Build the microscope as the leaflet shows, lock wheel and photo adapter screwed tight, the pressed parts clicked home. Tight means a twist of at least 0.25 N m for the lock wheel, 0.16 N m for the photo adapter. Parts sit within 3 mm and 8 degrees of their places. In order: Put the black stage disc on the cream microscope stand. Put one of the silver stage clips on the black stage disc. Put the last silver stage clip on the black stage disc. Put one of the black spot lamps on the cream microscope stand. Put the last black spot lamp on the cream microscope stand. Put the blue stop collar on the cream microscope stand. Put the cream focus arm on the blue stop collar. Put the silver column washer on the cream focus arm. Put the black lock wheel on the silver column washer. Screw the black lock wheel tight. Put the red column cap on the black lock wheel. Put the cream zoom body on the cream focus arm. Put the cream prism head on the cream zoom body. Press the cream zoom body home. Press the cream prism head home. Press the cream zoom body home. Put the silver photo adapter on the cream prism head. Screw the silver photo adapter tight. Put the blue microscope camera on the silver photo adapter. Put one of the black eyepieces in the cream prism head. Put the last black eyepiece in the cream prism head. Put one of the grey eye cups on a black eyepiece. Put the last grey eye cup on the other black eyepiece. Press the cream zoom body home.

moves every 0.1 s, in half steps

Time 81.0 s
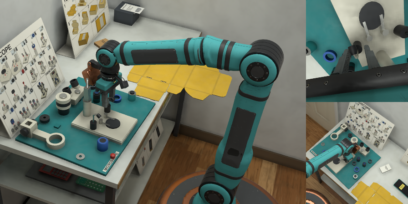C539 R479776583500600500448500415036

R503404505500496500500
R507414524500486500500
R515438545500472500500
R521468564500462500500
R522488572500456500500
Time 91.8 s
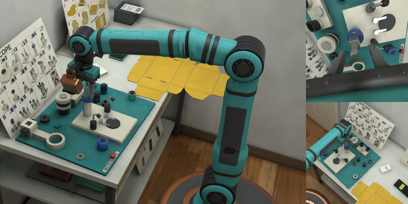C539 R456757568500600500592500461056

R430488428
R415504438498500501504
R405516449
R399524456
R398526459
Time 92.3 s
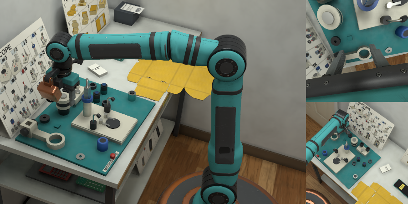C539 R438759557501600500592499461060

R397526461
R397526461
R397530463
R401538466
R411550470
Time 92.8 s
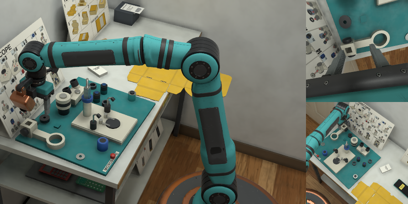C539 R416766549501600500592499461060

R433564481
R457576492
R478576499
R489570500
R496556500
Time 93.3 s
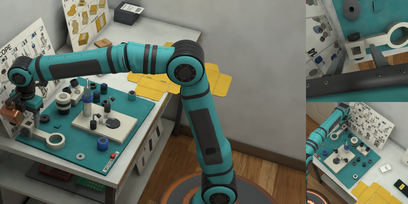C539 R409781548500600500592499461060

R500542500
R503524501
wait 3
R502498499
hold
R500498500
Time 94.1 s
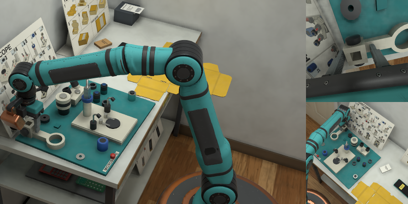C539 R409785548500600500592500461060

hold
R499498503500500500460
R501498502500500500460
R501498502500500500460
R503498501500500500490
R502498499500500500490
R502498499500500500490
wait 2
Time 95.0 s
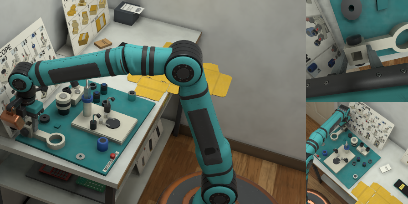C539 R408785548500600500592500461044

R501498502
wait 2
R501488502
R500478500
R500460500
R502444499
R503426501
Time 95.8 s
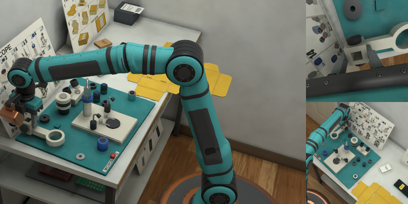C539 R408780548500600500592500461044

R505414502
R511400506
R519390509
R530384513
R536384517
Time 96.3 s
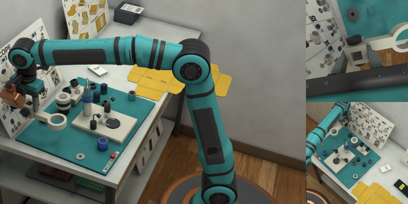C539 R411760550500600500592500461044

R541388520
R544390522
R550394526
R559398531
R569408536
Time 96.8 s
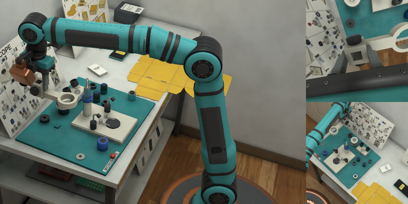C539 R421739555500600500592500461044

R578420541
R587438546
R593452550
R601466553
R606476555
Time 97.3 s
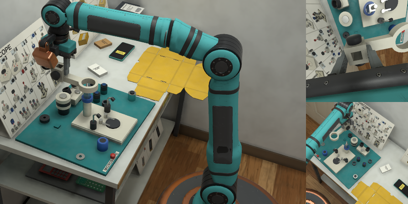C539 R438729565500600500592500461044

R606484555
R605492553
R594508547
R579526538
R551548524
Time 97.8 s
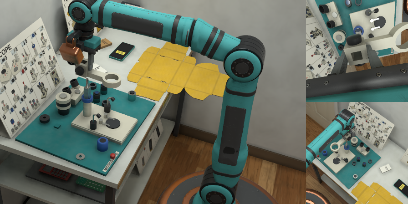C539 R457730574499600500592500461044

R529562512
R512562503
R504556500
R504542498
R502530499
